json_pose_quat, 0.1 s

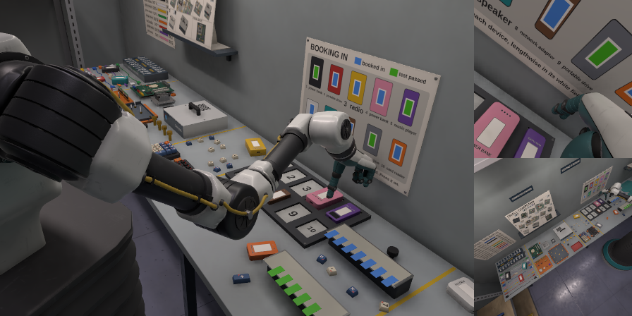R 641 -366 92, 0 0 -100, 88 -48 0, 96, tips 15 -13 123, 23 103 125, 6 106 125, -10 40 65, -21 39 59. Base. Camera -209 -528 634, 76 43 -49, 50 -86 1
{"arm": {"position": [0.641, -0.366, 0.092], "rotation": [0.001, -0.860, -0.510, -0.003], "gripper": 0.096, "thumb": [0.015, -0.013, 0.123], "index": [0.023, 0.103, 0.125], "middle": [0.006, 0.106, 0.125], "ring": [-0.010, 0.040, 0.065], "little": [-0.021, 0.039, 0.059]}, "base": [0.000, 0.000, 0.000]}

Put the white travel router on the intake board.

{"arm": {"position": [0.639, -0.369, 0.092], "thumb": [0.015, -0.007, 0.123], "index": [0.023, 0.099, 0.125], "middle": [0.006, 0.100, 0.125], "ring": [-0.010, 0.040, 0.066], "little": [-0.022, 0.039, 0.059]}}
